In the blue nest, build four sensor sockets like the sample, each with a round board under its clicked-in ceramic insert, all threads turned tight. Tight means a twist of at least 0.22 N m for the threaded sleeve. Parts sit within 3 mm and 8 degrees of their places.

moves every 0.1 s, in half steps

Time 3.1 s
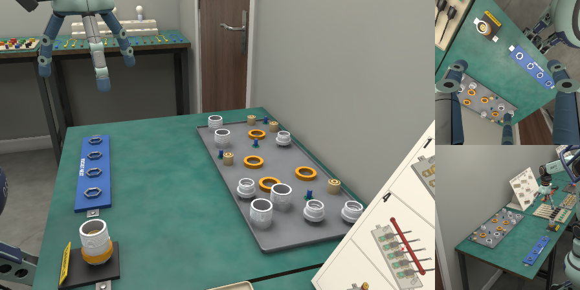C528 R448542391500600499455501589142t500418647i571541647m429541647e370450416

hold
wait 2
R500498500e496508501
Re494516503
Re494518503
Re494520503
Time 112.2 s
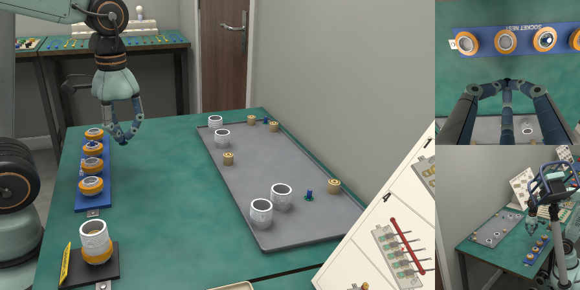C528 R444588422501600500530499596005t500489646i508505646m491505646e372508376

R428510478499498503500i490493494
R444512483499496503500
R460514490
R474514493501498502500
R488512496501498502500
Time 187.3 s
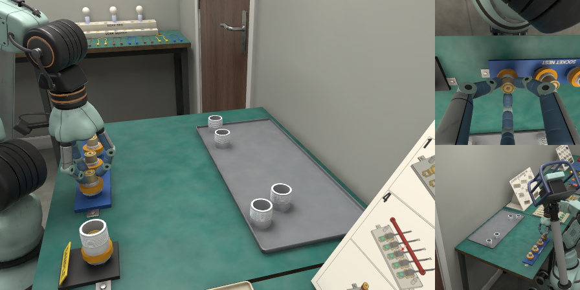C528 R434596398502600506526494596028t500479646i518512646m480512646e351516418

R511468513t500486500i512506500m489506500
R523464528i507503500m494503500
R538470545499500503500t500498500
R549480563
R558490574
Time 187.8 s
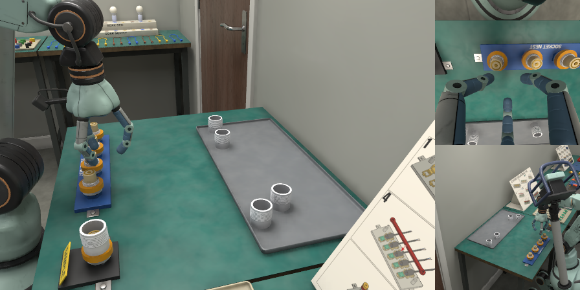C528 R442588407501600504526496596053t500465646i530517646m470518646e356511396

R563494583500500500500
R565498587
R563500583
R565502582500500500500
R565504580
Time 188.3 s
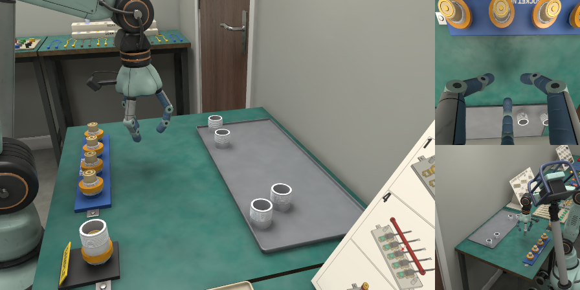C528 R460587430501600503526497596053t500465646i530517646m470518646e386504386

R565506580
R565506580
R567508582500500500500
R566510580
R567512582499500498500
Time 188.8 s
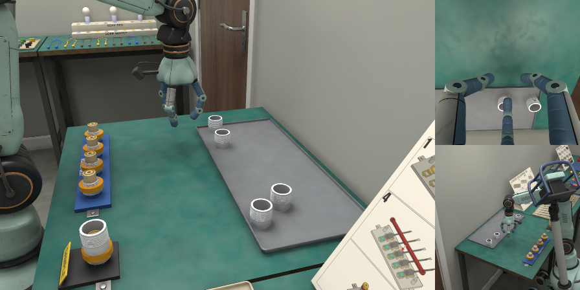C528 R478588453500600502526498596053t500465646i530517646m470518646e411505400

R565512580
R561514577500500500500
R558516570500500500500
R550518558
R539518547
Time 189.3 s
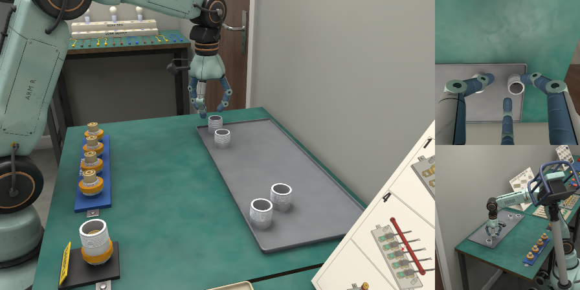C528 R494592473500600501526499597053t500465646i530517646m470518646e430513416

R527516532500500500500
R519514521
R508512510
R501510504499500498500
R500506500
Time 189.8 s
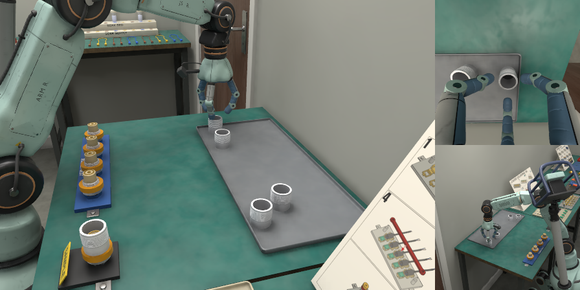C528 R498596478500600500526500596053t500465646i530517646m470518646e435517421

hold
hold
R500500500
hold
hold
R500508500
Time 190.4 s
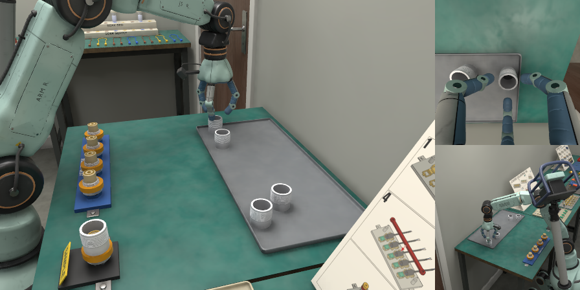C528 R498596478500600500526500596053t500465646i530517646m470518646e435517421

R501514502
R501520502
R500522500
R500518500
R500512500
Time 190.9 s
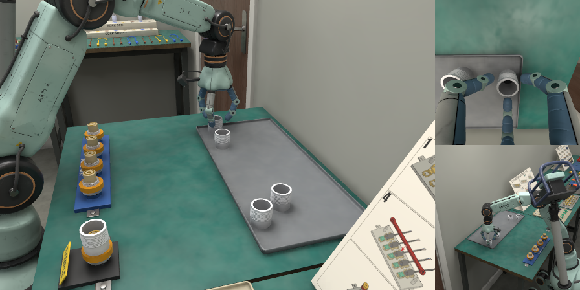C528 R498601479500600500526500597053t500465646i530517646m470518646e436518422

R500508500
R500506500
hold
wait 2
Rt500504500i497498500m504498500
hold
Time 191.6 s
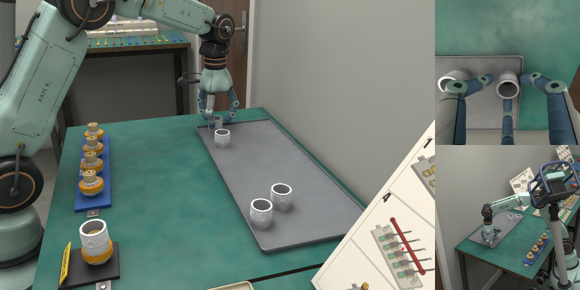C528 R498602479500600500526500597050t500467646i529516646m472517646e436518422

Rt500504500m504498500
Rt500504500i497498500m504498500
Rt500504500i497498500m503498500
Rt500504500m503498500
Rt500504500i497498500m503498500
Rt500504501i497498501m503498501
